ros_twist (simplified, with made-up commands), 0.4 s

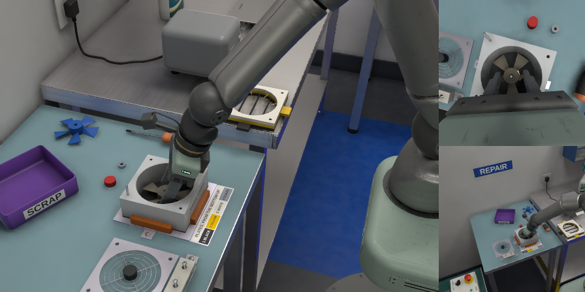R 527 219 837, 37 14 -92, 36 -93 0, 49. Base. Camera 191 894 1586, 24 -72 -65, -95 -32 0

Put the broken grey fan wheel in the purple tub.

twist: {linear: {x: -0.001, y: 0.000, z: 0.000}, angular: {x: 0.00, y: 0.00, z: 0.00}}
gripper: {position: 0.000}
cmd_vel: {linear: {x: 0.000, y: 0.000}, angular: {z: 0.000}}
